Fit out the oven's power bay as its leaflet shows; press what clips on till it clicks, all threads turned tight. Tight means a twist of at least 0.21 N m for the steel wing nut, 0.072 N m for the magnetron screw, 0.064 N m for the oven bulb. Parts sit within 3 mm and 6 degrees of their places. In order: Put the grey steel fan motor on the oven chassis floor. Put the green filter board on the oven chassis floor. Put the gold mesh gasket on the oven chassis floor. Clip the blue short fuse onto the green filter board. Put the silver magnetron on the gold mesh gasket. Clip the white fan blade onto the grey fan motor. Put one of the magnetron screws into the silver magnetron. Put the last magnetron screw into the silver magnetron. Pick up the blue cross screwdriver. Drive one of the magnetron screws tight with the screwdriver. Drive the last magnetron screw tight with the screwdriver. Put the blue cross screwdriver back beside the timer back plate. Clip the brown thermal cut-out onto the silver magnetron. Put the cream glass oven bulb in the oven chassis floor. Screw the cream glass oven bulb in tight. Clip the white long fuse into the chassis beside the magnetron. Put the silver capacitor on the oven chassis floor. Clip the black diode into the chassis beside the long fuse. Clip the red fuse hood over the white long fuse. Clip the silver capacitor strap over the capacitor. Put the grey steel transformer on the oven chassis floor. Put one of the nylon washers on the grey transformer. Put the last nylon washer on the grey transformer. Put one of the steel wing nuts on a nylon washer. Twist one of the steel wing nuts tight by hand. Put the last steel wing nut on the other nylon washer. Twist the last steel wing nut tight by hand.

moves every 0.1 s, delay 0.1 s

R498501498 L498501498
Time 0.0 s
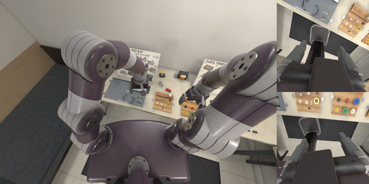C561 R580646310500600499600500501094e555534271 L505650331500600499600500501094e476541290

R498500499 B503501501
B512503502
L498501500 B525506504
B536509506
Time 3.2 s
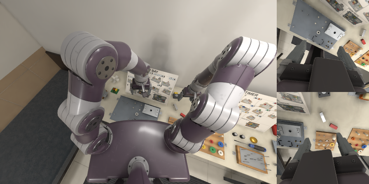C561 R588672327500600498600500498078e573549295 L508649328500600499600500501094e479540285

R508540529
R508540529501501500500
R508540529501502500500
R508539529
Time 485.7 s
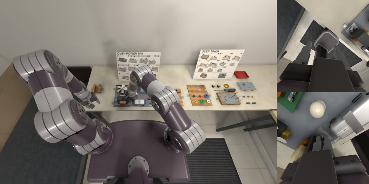C561 R487720350486599500574510433011e510601327 L423680322500600500588500547064e435558300

R501501499493554500500
R501501499494547500500
R500500499495538500500
R500500500497521501500
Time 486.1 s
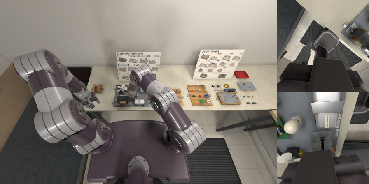C561 R487720350487599500502500400011e509600327 L423680322500600500588500547064e435558300

R501501500499507501500
R501501500
hold
R501500500
R501496500501497500500
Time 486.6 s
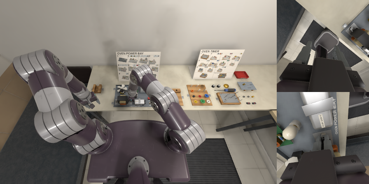C561 R487720350486599500496499400011e509600328 L423680322500600500588500547064e435558300

R501491500502493500500
R500493499503484500500
R500498498504474500500
R501500498505462500500
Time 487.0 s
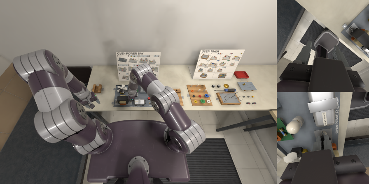C561 R486717350486599500513502401011e509598327 L423680322500600500588500547064e435558300

R501500499507452500500
R502501499508447500500
R501501499508446500500
R501501499508446500500
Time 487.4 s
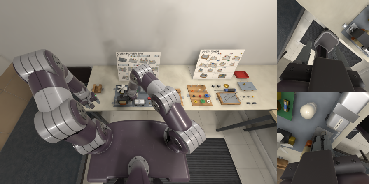C561 R487717350486599500569510428011e510598326 L423680322500600500588500547064e435558300

R501501499508445500500e500498501 Le501498498
R501501499508445500500
R501501498508446500500
R501501498508446500500
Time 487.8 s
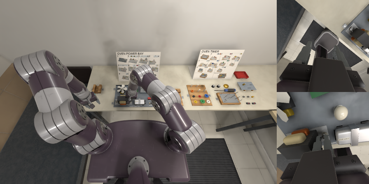C561 R486718350486599500599514503011e510599326 L423680322500600500588500547064e435558300

R501500499508446500500
R501500499508445499500
R502501499508446499500
R501501499508446500500
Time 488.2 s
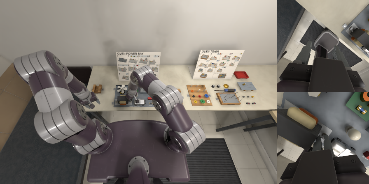C561 R486718350486599500565509576011e511600325 L423680322500600500588500547064e435558300

R501501499508448501500
R501501499507454500500
R501501499506463500500
R501503499503479500500
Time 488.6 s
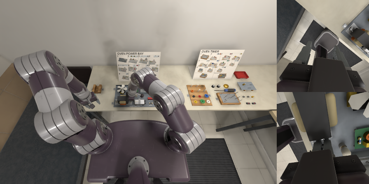C561 R487718350486599500494499600011e512601323 L423680322500600500588500547064e435558300

R501505499501493500500
R501506499
R501505499500503500500
R501504499498515500500
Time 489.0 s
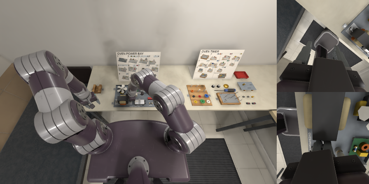C561 R487720350486599500475497597011e512602323 L423680322500600500588500547064e435558300

R501502499496530500500
R501501500494543500500
R501500500493550500500
R501501500493553500500
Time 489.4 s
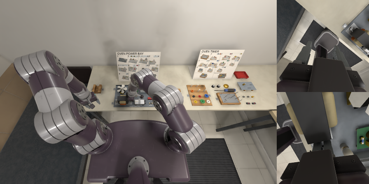C561 R487720350486599500516502599011e511603324 L423680322500600500588500547064e435558300

R500501500492554501500
R501501500492554501500
R501501500492555500500
R501501499492554500500
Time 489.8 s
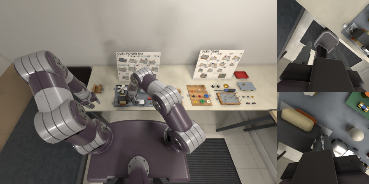C561 R487720350486599500582512556011e511602326 L423680322500600500588500547064e435558300

R501501499492554500500
R501501499492554500500
R501501499492554500500
R501500499492555500500
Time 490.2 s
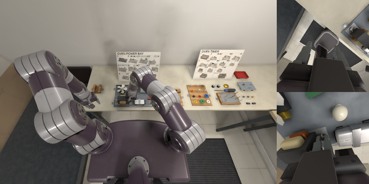C561 R487720350486599500596513477011e510601327 L423680322500600500588500547064e435558300

R501500499493555500500
R500501499493554500500
R500501499493553500500
R500501499493546501500
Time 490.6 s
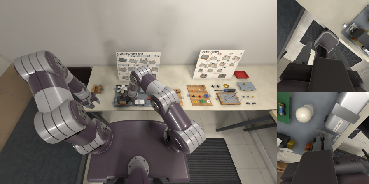C561 R487720350486599500549507413011e509601327 L423680322500600500588500547064e435558300

R500500500495537501500
R501500500497521500500
R501500500499507500500
hold
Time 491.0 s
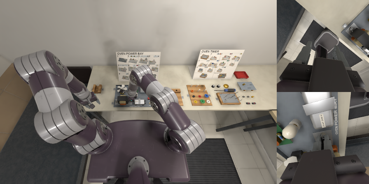C561 R487720350486599500497499400011e509601328 L423680322500600500588500547064e435558300

hold
R501496500501497500500
R501492500502493500500
R501493499503484500500
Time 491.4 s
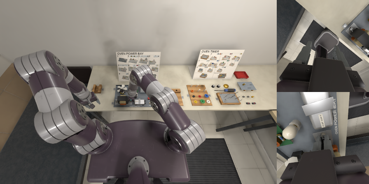C561 R487720350486599500497499400011e509600328 L423680322500600500588500547064e435558300

R501497498504474500500
R501500498505461500500
R501501499507451500500
R501501499508447500500
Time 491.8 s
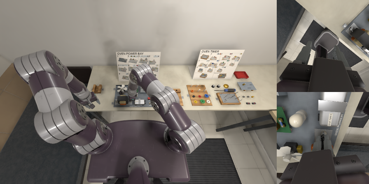C561 R486718350486599500535505407011e509598327 L423680322500600500588500547064e435558300

R501501499508446500500
R501501499507446500500
R501501499507446500500
R501501499508445500500
